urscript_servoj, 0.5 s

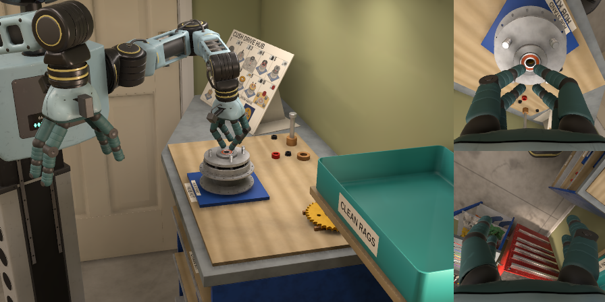R joints 132 17 -126 49 -47 102 114, 560 -191 372, 0 0 -100, 0 100 0, 112, tips 19 -66 131, 19 66 131, -19 66 131, -19 -66 131. L joints 77 106 -74 137 -91 96 -134, 290 407 146, -4 15 -99, -96 -27 0, 11, tips 19 13 131, 19 -13 131, -19 -14 131, -19 13 131. Torso joints 717. Base. Camera 1361 -612 785, -66 62 -41, 68 73 0
servoj([2.3013, 0.2917, -2.1993, 0.8588, -0.8199, 1.7757, 1.9900]) # right
rq_move(0) # right
set_thumb([0.019, -0.066, 0.131]) # right
set_index([0.019, 0.066, 0.131]) # right
set_middle([-0.019, 0.066, 0.131]) # right
set_ring([-0.019, -0.066, 0.131]) # right
servoj([1.3381, 1.8582, -1.2919, 2.3939, -1.5935, 1.6718, -2.3316]) # left
rq_move(231) # left
set_thumb([0.019, 0.013, 0.131]) # left
set_index([0.019, -0.013, 0.131]) # left
set_middle([-0.019, -0.014, 0.131]) # left
set_ring([-0.019, 0.013, 0.131]) # left
set_torso([0.717])
set_base([0.000, 0.000, 0.0000])

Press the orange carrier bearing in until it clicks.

servoj([2.2999, 0.2900, -2.1993, 0.8556, -0.8199, 1.7764, 1.9890]) # right
servoj([1.3212, 1.8599, -1.3103, 2.3952, -1.6149, 1.6443, -2.3298]) # left
set_thumb([0.019, 0.014, 0.131]) # left
set_base([0.000, 0.000, 0.0001])
